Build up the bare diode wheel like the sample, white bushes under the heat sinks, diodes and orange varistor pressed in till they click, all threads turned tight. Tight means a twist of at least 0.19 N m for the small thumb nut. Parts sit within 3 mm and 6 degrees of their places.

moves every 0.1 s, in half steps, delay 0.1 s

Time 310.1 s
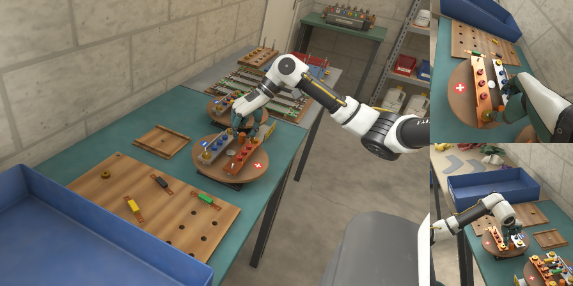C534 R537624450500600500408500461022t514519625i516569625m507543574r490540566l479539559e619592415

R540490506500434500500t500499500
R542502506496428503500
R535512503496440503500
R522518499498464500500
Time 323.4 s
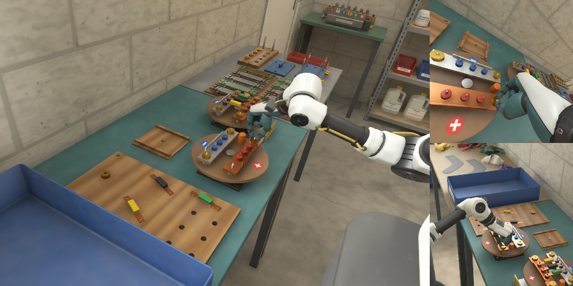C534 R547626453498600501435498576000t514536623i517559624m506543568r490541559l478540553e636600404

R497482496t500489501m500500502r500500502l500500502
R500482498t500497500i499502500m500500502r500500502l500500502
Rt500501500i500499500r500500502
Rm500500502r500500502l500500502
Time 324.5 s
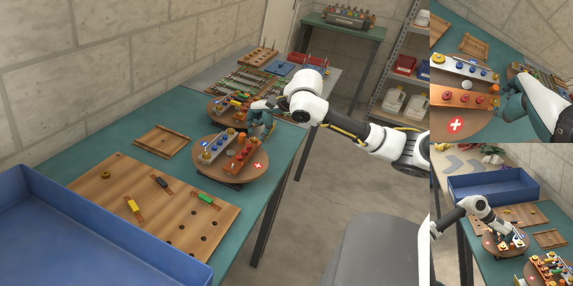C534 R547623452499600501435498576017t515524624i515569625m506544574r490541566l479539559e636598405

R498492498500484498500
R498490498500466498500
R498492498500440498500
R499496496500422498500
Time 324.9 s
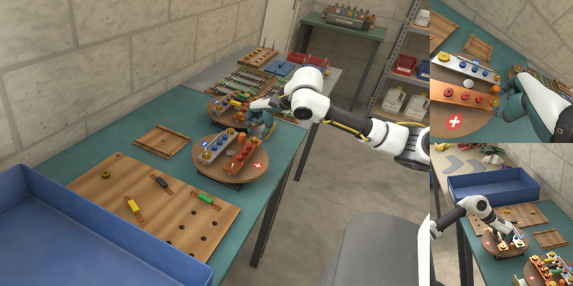C534 R547622452500600501427499568017t515524624i515569625m506544574r490541566l479539559e639593409

R500498498500418502500
R500502498499424504500
R498508498499436504500
R498514498500450502500
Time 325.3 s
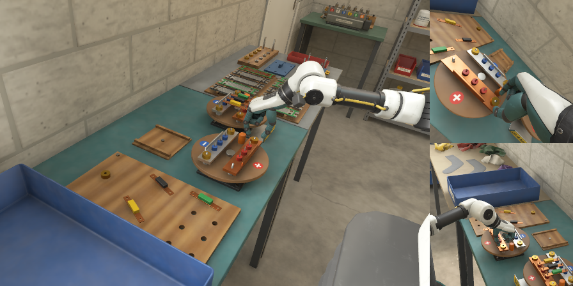C534 R547623452499600501402499520017t515524624i515569625m506544574r490541566l479539559e645574418

R497516496500468502500
R497512496500484500500
R500506498
R500502498500500500500
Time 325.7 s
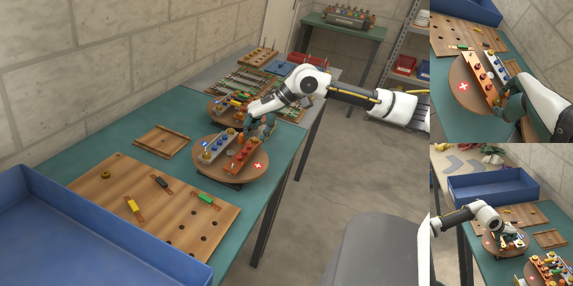C534 R546626452498600500400498494017t515524624i515569625m506544574r490541566l479539559e642578418

hold
hold
hold
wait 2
R502498498t500505500i500495500
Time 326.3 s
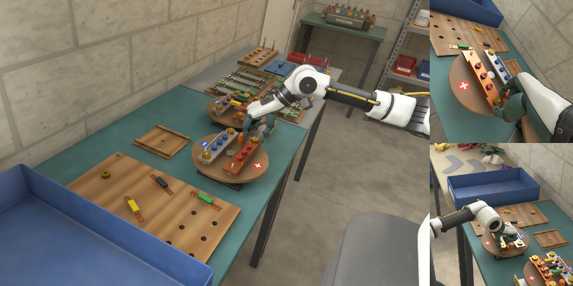C534 R546627452498600500400498494017t515524624i515569625m506544574r490541566l479539559e642579418

hold
R502498498500502500500t500505500i500495500
R500496498500506500500t500499500i500495500
R500498498500516500500t501505499i501494499
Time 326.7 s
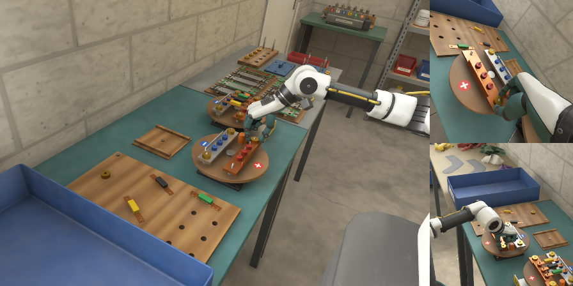C534 R547627452498600500400498495011t515528625i515565626m506544574r490541566l479539559e642578418

R500498498500528500500t502518495i503482494m500500498r500500498l500500498
R502498498500534500500t503529489i505473488m500500497r500500497
R502498498500538500500t504532487i505470486m500500497r500500497l501500497
R499496496500538500500t505532487i506469486m500500497r500500497
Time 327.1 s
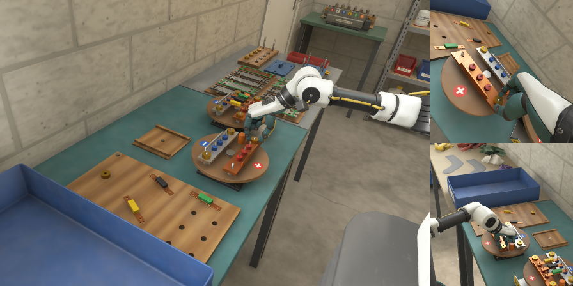C534 R547627452498600500401498515008t514530624i515563625m507544572r490541563l479539557e645577417

R499496496502538500500t505528489i504472488m500500497r500500497l501501498
R499496496502538500500t506525491i504475490m500500497r500500497l500500498
R500496498500538500500t507524491i503476490m500500497r500500497l500500498
R499496496500538500500t507525490i499474488m500500497l500500498
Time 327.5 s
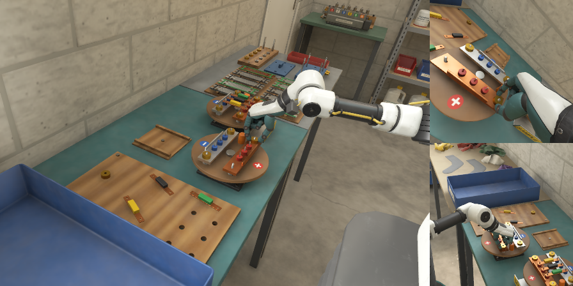C534 R547627452498600501409498542007t512531624i524562626m507544568r490540560l479540554e646582414

R500496498502538500500t509524491i497476489m500500497r500501497l500501498
R500496498500538500500t510525491m500500497l500501498
R500496498500538500500t512529489i505473488
R499496496500532498500t512531487i503471486m500501498r500501499l500501499
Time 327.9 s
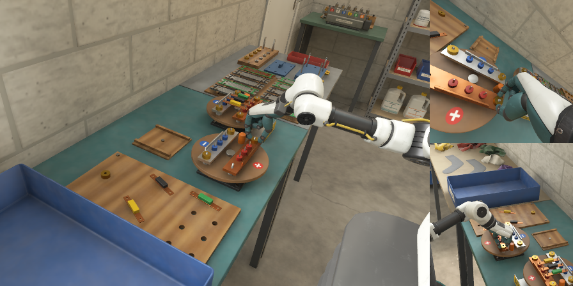C534 R547627452498600501424497564007t510531623i518562625m507544564r490541557l479541552e642592408

R501496496500522498500t514531487
R502498498500516500500i505471487r499502499
R502496498500514500500
R502496498502514498500t517531487
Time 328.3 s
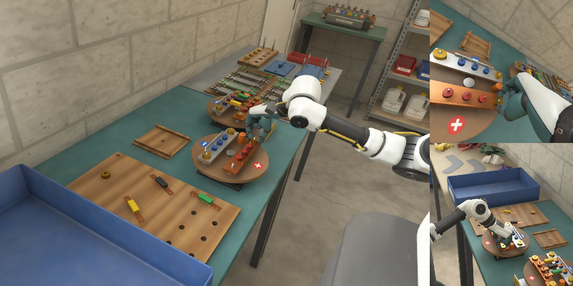C534 R546627452498600501434497575007t508531623i517562625m507545563r490543556l478541551e637599404

R502498498502514498500
R502496498500496500500t519532486
R502496498
R502496498t521532486i505472487
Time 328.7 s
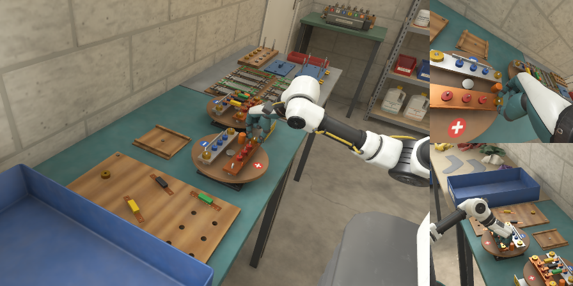C534 R546627452498600502436498576007t508531623i516561625m507545563r490543556l478542551e635602402

hold
R499496496500500500500
Rt511517495i502485495
R502494498t499500500i501500500
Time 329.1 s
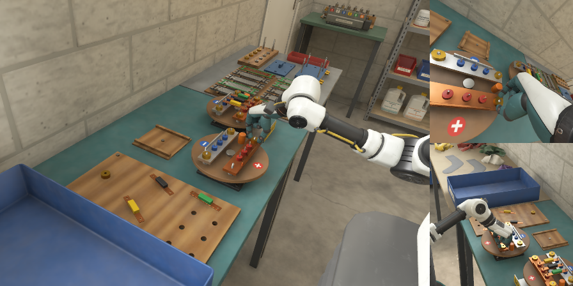C534 R546627452498600501435498576007t509531624i516562625m507545563r490543556l478542551e635601403

R502492498t499498500i500502500
R502490498t500496500i500504500
R500484498t503494500i500505500m500499503r500499502l500499501
R498476498497500496500t504495501i499505500m500499507r501497503l500499504
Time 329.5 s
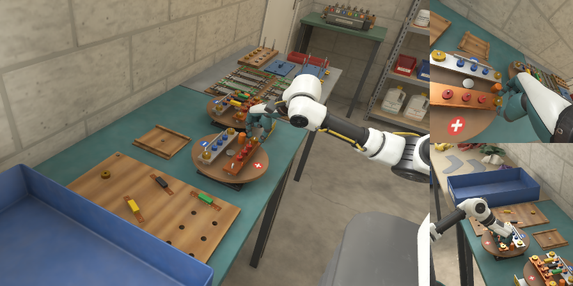C534 R547626452498600501435498576011t508528624i516565625m507545563r490543556l478542551e636600403

R479464496497498496500t505498501i499502500m500498507r500499505l500499503
R449452490500492498500t504500500m500500506r500499503l501499505
R421452486500486498500t503501500m500500505r500500502l500500503
R403462483500482498500m500500502r500500502l500500503
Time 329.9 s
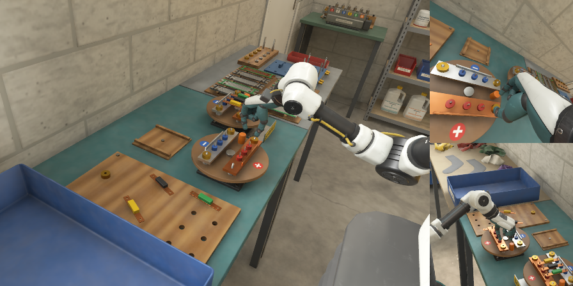C534 R540618451499600500432499574017t514524624i515569625m507543571r490541561l478540556e627602404

R392472484500480500500m500500502r500500502
R392480482500478500500r500500502
R400486482502480500500r500500502l501500501
R413490483502482500500r500500502
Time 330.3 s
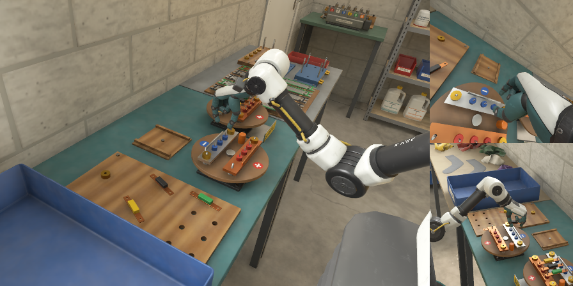C534 R518614448500600499422501563016t515525624i515569625m507543574r490541563l478540558e596608396

R434494485500486502500r500500502
R457496490500492502500l500499501
R478496494500496502500
R491496496
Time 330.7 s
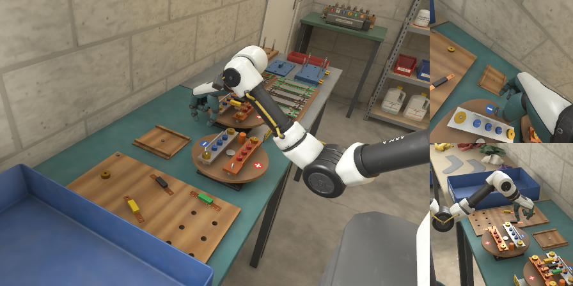C534 R505613446500600500417500556016t515525624i515569625m507543574r490541565l478539559e580605391

hold
R501496496502500500500
hold
hold
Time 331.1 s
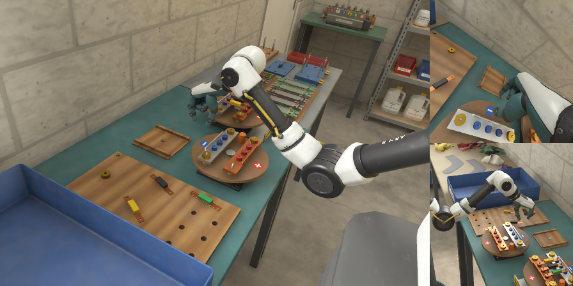C534 R505613446500600500417500555016t515525624i515569625m507543574r490541565l478539560e578605390

B501497505
B503490519
B506480537
B509473550
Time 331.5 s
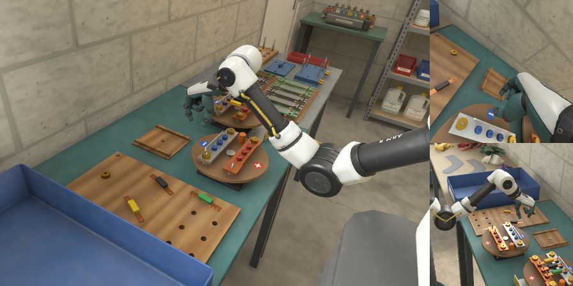C534 R500613445500600500415500552016t515525624i515569625m507543574r490541565l478539560e577605392

B509472552
R499500504 B507477543
B504486526
hold
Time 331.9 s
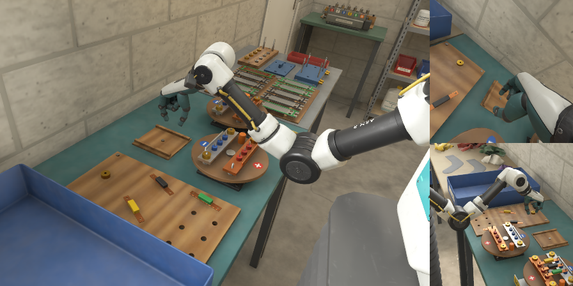C534 R484614444500600500409500540016t515525624i515569625m507543574r490541565l478539560e567605400

hold
hold
hold
hold
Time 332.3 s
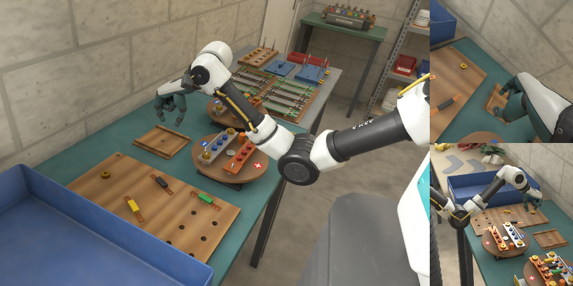C534 R483612441500600501408500540016t515525624i515569625m507543574r490541565l478539560e565605399

hold
hold
hold
hold
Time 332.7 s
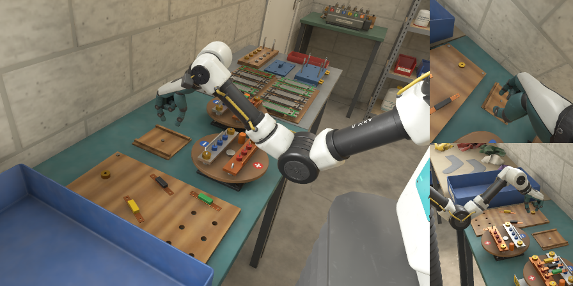C534 R483613443500600500408500540016t515525624i515569625m507543574r490541565l478539560e566605400

hold
R493500493t501498500i500502500
R481504486500498500500
R459510472t500498500
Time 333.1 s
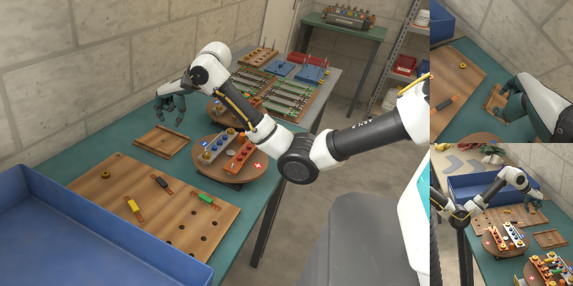C534 R482614442500600500408500540018t515524624i515570625m507543574r490541565l478539560e565605400

R442518459500496500500
R428524450500494500500
R424528446500494500500
R424530446500496502500
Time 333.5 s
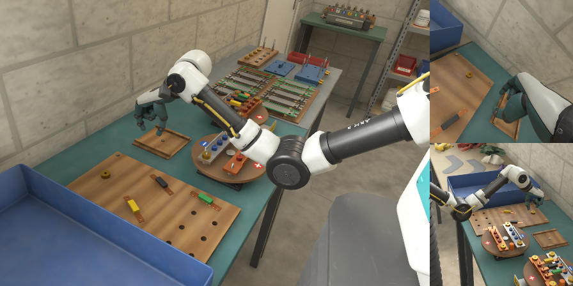C534 R469618434500600500407501536019t515523624i515571625m507543574r490541565l478539560e557602391

R424532448502496502500
R426536450502494502500
R429540451500494502500
R440544457500496502500
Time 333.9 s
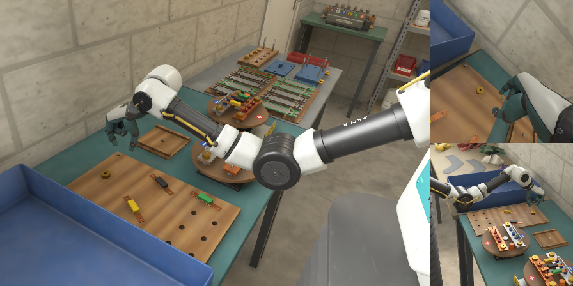C534 R453626423500600500405500533019t515523624i515571625m507543574r490541565l478539560e547596383

R452546465
R471540477500498500500
R487530488
R497516496500500502500
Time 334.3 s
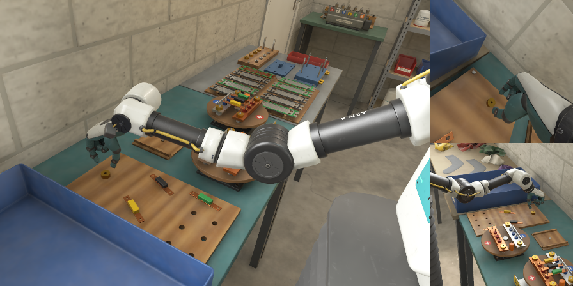C534 R444636417501600500405501531019t515523624i515571625m507543574r490541565l478539560e540589379

R502508498
R502502498
hold
hold
